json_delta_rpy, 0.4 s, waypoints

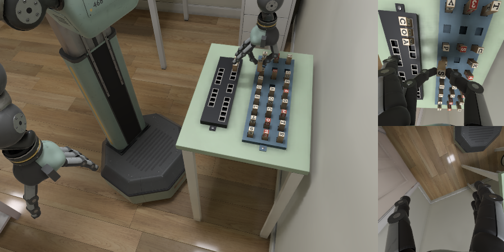R 391 -466 233, 0 0 -100, 0 100 0, 126, tips 0 -75 145, 23 74 147, 0 74 147, -23 74 147. L 511 267 106, 1 0 -100, 93 36 1, 13, tips 0 16 144, 23 -87 141, 0 -14 146, -23 -90 140. Base. Camera 811 -484 803, -40 44 -81, 80 59 -7

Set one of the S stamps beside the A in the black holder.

{"right": {"position": {"x": 0.2, "y": 0.3, "z": -0.3}, "rotation": {"roll": 0.0, "pitch": -0.1, "yaw": 0.0}}, "left": {"position": {"x": -75.6, "y": -12.0, "z": -5.7}, "rotation": {"roll": 0.0, "pitch": 0.3, "yaw": 0.0}, "grip": 0.00, "thumb": {"thumb_x": 0.0, "thumb_y": -7.5, "thumb_z": -2.8}, "index": {"index_x": 0.0, "index_y": 6.0, "index_z": 3.0}, "middle": {"middle_x": 0.0, "middle_y": 12.0, "middle_z": -5.0}, "ring": {"ring_x": 0.0, "ring_y": 0.4, "ring_z": 0.6}}, "base": {"forward": -0.1, "left": -0.6, "turn_left": 0.0}}
